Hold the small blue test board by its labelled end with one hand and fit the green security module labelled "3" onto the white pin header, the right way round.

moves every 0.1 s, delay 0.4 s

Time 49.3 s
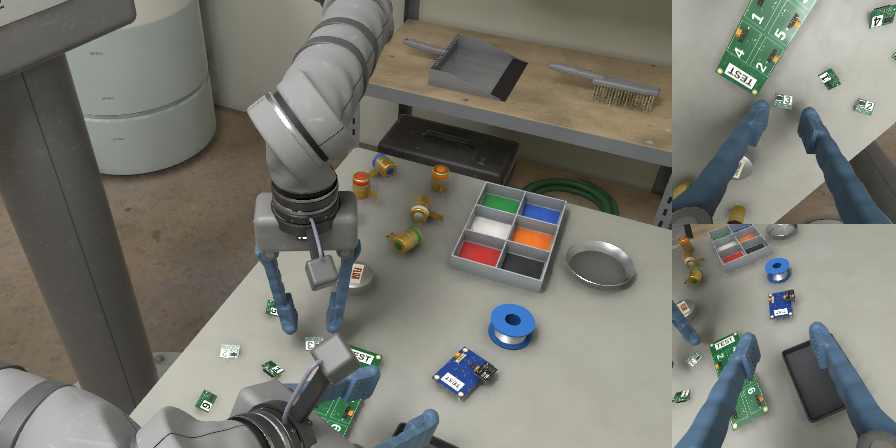C540 R513634345559553561571500430054e398596340 L491647380500600500400500498032e503580463

hold
hold
hold
hold
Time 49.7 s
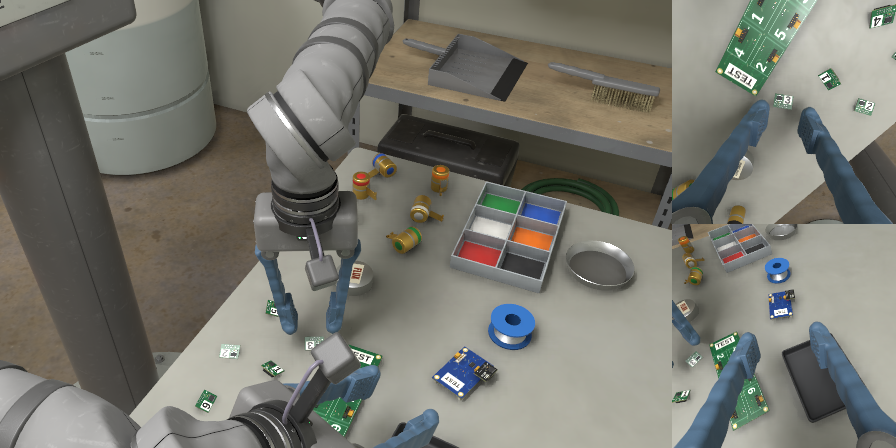C540 R513634345559553561571500430054e398596340 L491647380500600500400500498032e503580463

hold
hold
hold
hold
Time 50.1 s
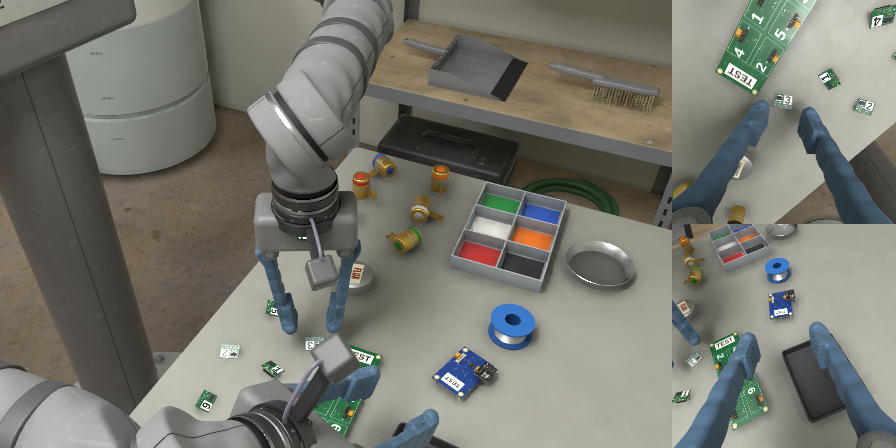C540 R513634345559553561571500430054e398596340 L491647380500600500400500498032e503580463

hold
L500507500500500500496
L501513501
L501518501
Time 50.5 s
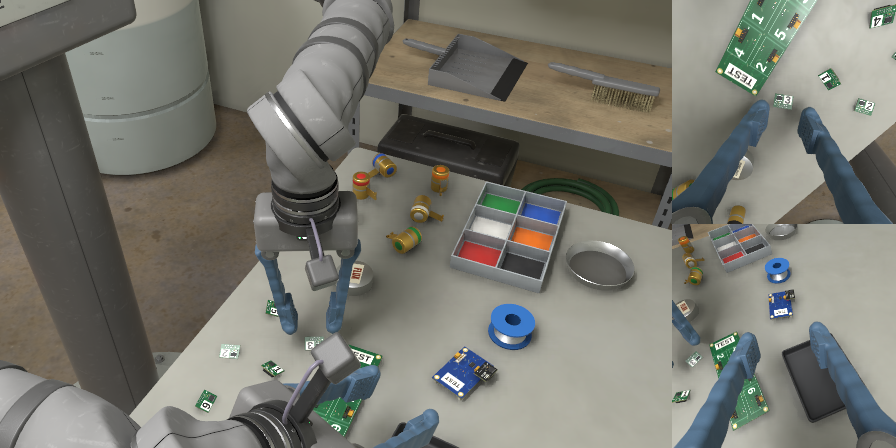C540 R513634345559553561571500430054e398596340 L491647380500600500400500498032e503580463

L501517501
L500514500
L500510500
L499506500
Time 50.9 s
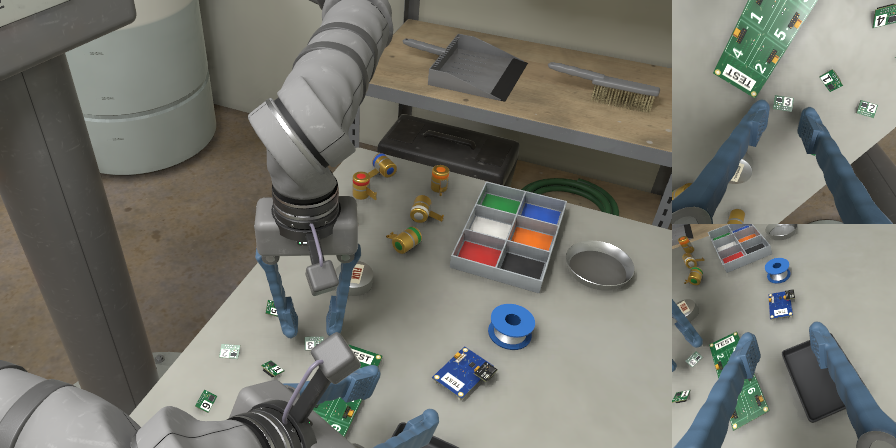C540 R513634345559553561571500430054e398596340 L491650381500600500400500498032e503582463

L497503500
L494501500
L493500499
L494500499
